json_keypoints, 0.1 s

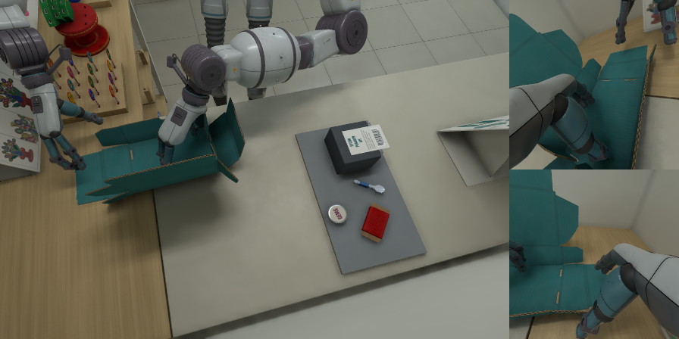R 653 -360 895, 6 39 -92, 99 -11 2, 119, tips 21 -13 152, 30 128 154, 6 129 154. L 640 -114 866, 2 -1 -100, -88 48 -2, 98, tips 21 1 153, 30 -116 155, 6 -117 155. Base. Camera 1036 75 1633, -40 2 -92, -4 100 4
{"right": {"points": [644.8, -407.2, 1004.8, 583.5, -352.2, 893.2, 721.6, -367.7, 896.3], "thumb": [21.2, -12.7, 152.1], "index": [29.7, 128.4, 154.0], "middle": [5.9, 129.4, 154.2]}, "left": {"points": [638.4, -113.1, 986.1, 588.6, -86.0, 865.1, 691.9, -142.4, 867.2], "thumb": [21.2, 1.3, 153.4], "index": [29.8, -116.5, 154.7], "middle": [5.7, -117.1, 154.5]}, "base": [0.0, 0.0, 0.000]}

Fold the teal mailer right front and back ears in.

{"right": {"points": [642.6, -407.6, 968.5, 583.2, -348.6, 858.0, 720.3, -371.3, 859.6], "thumb": [21.2, -12.7, 152.6], "index": [29.5, 128.4, 153.7]}, "left": {"points": [638.6, -113.3, 985.3, 588.9, -86.3, 864.3, 691.8, -142.4, 866.4], "thumb": [21.3, 1.2, 153.4], "index": [29.8, -116.1, 154.6], "middle": [5.7, -117.3, 154.6]}, "base": [0.1, -0.1, 0.000]}
